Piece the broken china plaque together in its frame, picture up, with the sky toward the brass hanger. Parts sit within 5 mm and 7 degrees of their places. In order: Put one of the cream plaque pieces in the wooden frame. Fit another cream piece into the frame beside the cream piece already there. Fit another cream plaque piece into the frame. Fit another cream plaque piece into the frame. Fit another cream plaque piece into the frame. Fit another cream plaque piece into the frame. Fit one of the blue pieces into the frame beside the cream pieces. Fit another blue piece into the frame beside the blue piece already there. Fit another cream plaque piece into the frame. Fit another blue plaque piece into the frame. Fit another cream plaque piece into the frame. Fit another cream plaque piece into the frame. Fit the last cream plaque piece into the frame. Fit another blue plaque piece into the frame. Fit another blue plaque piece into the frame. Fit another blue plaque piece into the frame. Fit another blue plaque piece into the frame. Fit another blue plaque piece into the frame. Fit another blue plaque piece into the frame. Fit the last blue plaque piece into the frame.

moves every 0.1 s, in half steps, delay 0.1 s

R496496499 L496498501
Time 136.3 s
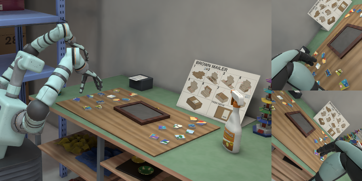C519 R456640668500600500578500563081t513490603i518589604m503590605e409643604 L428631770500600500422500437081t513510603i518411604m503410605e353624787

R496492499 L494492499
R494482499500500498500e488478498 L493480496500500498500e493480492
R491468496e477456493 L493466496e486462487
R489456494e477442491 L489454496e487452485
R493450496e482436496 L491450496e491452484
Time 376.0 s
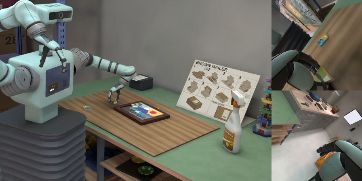C519 R437583556500600500590499456081t513490603i518589604m503590605e351570580 L481700798499600500586500551029t513481604i517439605m503441605e432638809

L556496498507502487500
L552498497510502482500
L550500496510502480500
L547504498510502484500
L535510497506502489500
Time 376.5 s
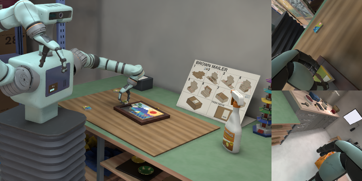C519 R437583556500600500590499456081t513490603i518589604m503590605e351570580 L498701798514599508586484548029t513481604i517439605m503441605e444642807

L523512499
L513506499
L502500498
L498496500500500498500
hold
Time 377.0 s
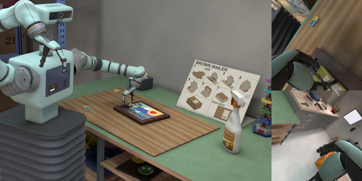C519 R437583556500600500590500456081t513490603i518589604m503590605e351570580 L502703798516598509586481547029t513481604i517439605m503441605e446645806

hold
hold
hold
L500500498498498498500
L502502498497496497500
L502504500
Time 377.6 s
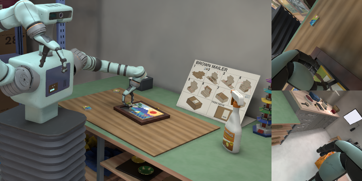C519 R437583556500600500590500456081t513490603i518589604m503590605e351570580 L502703798518598508585481549029t513481604i517439605m503441605e445646805

L500508500
L498510500
L498508500
L498504498
L500502498
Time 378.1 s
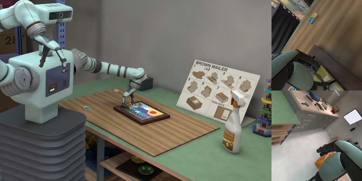C519 R437583556500600500590500456081t513490603i518589604m503590605e351570580 L502706798518598508585481549029t513481604i517439605m503441605e445648805

hold
Lt501492499i500506499m500502499
Lt500497500i500502500m500501500
Lt500501500i500499500m500499500
Lt500501500i500499500m500498500
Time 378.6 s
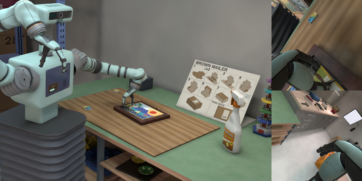C519 R437583556500600500590500456081t513490603i518589604m503590605e351570580 L502707797518598508585481549031t512482605i517438606m503441605e446648804

Lt500502500i500498500m500498500
Lt500502500i500498500m500497500
Li500498500
Li500499500m500498500
hold
L502496500i500501500m500499500
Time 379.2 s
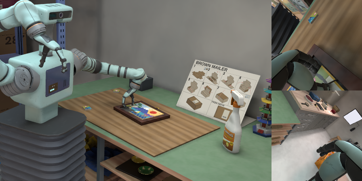C519 R437583556500600500590500456081t513490603i518589604m503590605e351570580 L502707797518598508585481549036t512485605i518435605m503437605e446648804

L503496503
hold
L500498500
hold
hold
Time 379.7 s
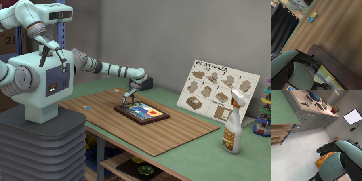C519 R437583556500600500590500456081t513490603i518589604m503590605e351570580 L503707798518598508585481549036t512485605i518436605m503436605e446648804

L498490498
L497482497
L494476499
L490474498498496500500t500502500i500498500m500498500
L480476498498490500500t500508500i500492500m500492500
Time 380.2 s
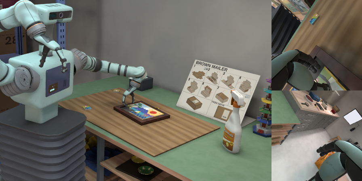C519 R437583556500600500590500456081t513490603i518589604m503590605e351570580 L502703798518598508585481549037t512485605i518436605m503436605e446646805

L470480496500484502500t501512500i500488500m500488500e472492508
L456486495497476505500
L448490495494470509500
L444492496491468512500
L444492496489466514500
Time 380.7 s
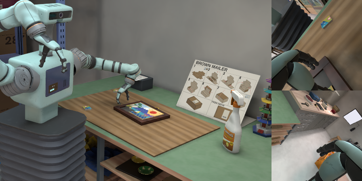C519 R437583556500600500590500456081t513490603i518589604m503590605e351570580 L490699797510599507571488569060t513497605i518424606m503424605e434641809

L444494494489466514500
L442496494489468512500
L440498495490466508500
L436498495495464505500
L434500492498464502500
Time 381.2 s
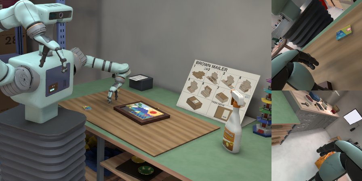C519 R437583556500600500590500456081t513490603i518589604m503590605e351570580 L473699795500600500545500589061t513497605i518424606m503424605e417639809

L434500492500464500500
L436500495500464500500e411516469
L436502495498464500500e409530456
L436504493498464502500e415532449
L436506493500464502500e421536440
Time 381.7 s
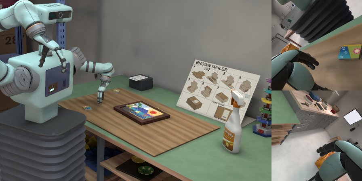C519 R437583556500600500590499456081t513490603i518589604m503590605e351570580 L455700794500600500511500599061t513497605i518424606m503424605e392645799

L436506495500464502500e422534432
L438508493500464500500e431532428
L444510492500468500500e446534429
L452510494500472502500e461534434
L466510497500480502500
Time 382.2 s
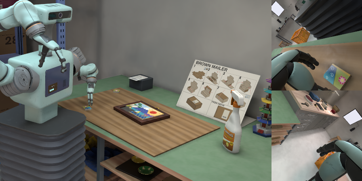C519 R436583556500600500590499456081t513490603i518589604m503590605e351570580 L439703792501600500481500598061t513497605i518424606m503424605e377653783

L480510498500488502500
L492506498
hold
L502500500500500500500
hold
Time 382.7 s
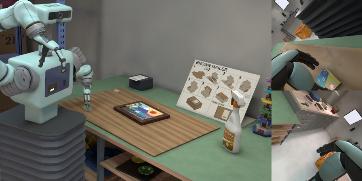C519 R437583556500600500590499456081t513490603i518589604m503590605e351570580 L435705792500600500473500596061t513497605i518424606m503424605e373656776

L502500500
L504510501
L506522499
L506526499
L504522501t500498500i500502500m500503500
